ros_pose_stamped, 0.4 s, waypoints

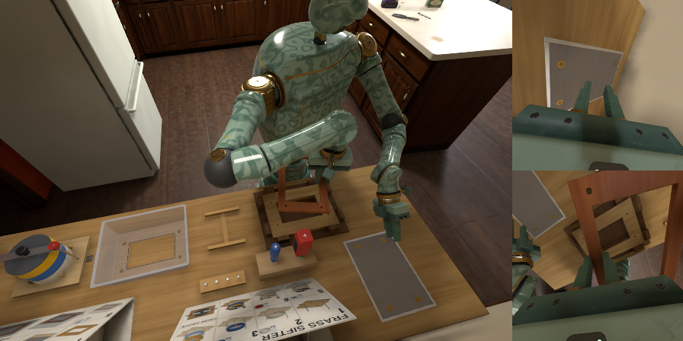R 348 -220 261, 1 0 -100, -64 -76 0, 20. L 583 -83 86, 65 -26 -72, 66 -28 70, 24. Base. Camera 582 -626 854, -51 35 -78, 60 80 -2
right_pose: {position: {x: 0.3482, y: -0.2198, z: 0.2612}, orientation: {x: -0.939, y: 0.343, z: -0.003, w: 0.000}}
right_gripper: {position: 0.0199}
left_pose: {position: {x: 0.5827, y: -0.0832, z: 0.0865}, orientation: {x: 0.771, y: 0.513, z: 0.212, w: 0.312}}
left_gripper: {position: 0.0242}
base: {forward: 0.0000, left: 0.0000, turn_left: 0.000}

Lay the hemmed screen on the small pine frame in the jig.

right_pose: {position: {x: 0.3173, y: -0.3316, z: 0.2854}, orientation: {x: -0.923, y: 0.384, z: 0.002, w: -0.003}}
right_gripper: {position: 0.0005}
left_pose: {position: {x: 0.5886, y: -0.1236, z: 0.0478}, orientation: {x: 0.771, y: 0.513, z: 0.211, w: 0.314}}
base: {forward: 0.0002, left: 0.0002, turn_left: 0.001}
